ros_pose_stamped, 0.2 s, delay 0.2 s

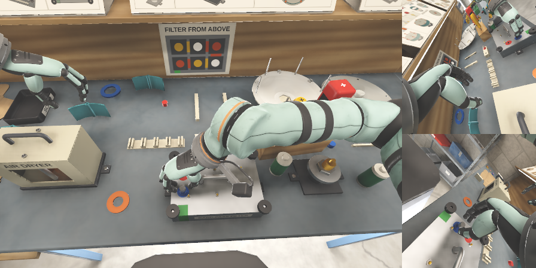R 306 26 940, -2 0 -100, 1 100 0, 22, tips 12 22 105, 20 56 105, 6 57 105. L 461 259 1051, 0 0 -100, -45 89 0, 40, tips 13 -13 104, 20 -65 105, 5 -66 106. Base. Head -3 46. Camera 144 -2 1347, 59 -3 -81, -5 -100 1
right_pose: {position: {x: 0.3060, y: 0.0261, z: 0.9395}, orientation: {x: -0.003, y: -1.000, z: -0.002, w: 0.011}}
right_gripper: {position: 0.0219}
right_thumb: {thumb_x: 0.0125, thumb_y: 0.0220, thumb_z: 0.1047}
right_index: {index_x: 0.0198, index_y: 0.0564, index_z: 0.1055}
right_middle: {middle_x: 0.0055, middle_y: 0.0565, middle_z: 0.1050}
left_pose: {position: {x: 0.4608, y: 0.2594, z: 1.0508}, orientation: {x: -0.230, y: 0.973, z: -0.002, w: 0.001}}
left_gripper: {position: 0.0401}
left_thumb: {thumb_x: 0.0129, thumb_y: -0.0128, thumb_z: 0.1044}
left_index: {index_x: 0.0198, index_y: -0.0653, index_z: 0.1055}
left_middle: {middle_x: 0.0050, middle_y: -0.0657, middle_z: 0.1055}
base: {forward: 0.0000, left: 0.0000, turn_left: 0.000}
head: {pan: -0.048, tilt: 0.801}

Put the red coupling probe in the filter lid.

right_pose: {position: {x: 0.3199, y: 0.0278, z: 0.9532}, orientation: {x: -0.043, y: -0.999, z: -0.001, w: 0.012}}
right_gripper: {position: 0.0255}
right_thumb: {thumb_x: 0.0125, thumb_y: 0.0200, thumb_z: 0.1047}
right_index: {index_x: 0.0198, index_y: 0.0584, index_z: 0.1055}
right_middle: {middle_x: 0.0055, middle_y: 0.0585, middle_z: 0.1050}
left_pose: {position: {x: 0.4609, y: 0.2591, z: 1.0508}, orientation: {x: -0.230, y: 0.973, z: -0.001, w: 0.001}}
left_gripper: {position: 0.0398}
left_thumb: {thumb_x: 0.0130, thumb_y: -0.0131, thumb_z: 0.1044}
left_index: {index_x: 0.0197, index_y: -0.0654, index_z: 0.1054}
left_middle: {middle_x: 0.0050, middle_y: -0.0662, middle_z: 0.1047}
